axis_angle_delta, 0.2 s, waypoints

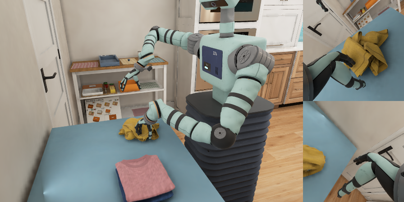R 455 -226 201, 0 1 -100, 100 0 0, 81, tips 13 -10 103, 18 89 104, 3 90 105. L 438 21 39, 0 0 -100, -54 84 0, 54, tips 13 -6 105, 18 -73 106, 4 -73 105. Base. Camera 616 885 588, -22 -90 -39, -97 25 -2

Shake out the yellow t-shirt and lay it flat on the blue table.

right position: 0.0 0.0 -0.1; rotation: -0.86 0.49 -0.11 0.4
left position: -0.2 0.1 -1.0; rotation: 0.45 -0.87 0.20 0.4; gripper: 4.7; thumb: 0.0 -0.3 0.0; index: 0.0 0.3 0.0; middle: 0.0 0.5 0.0
base: 0.0 0.1 0.0
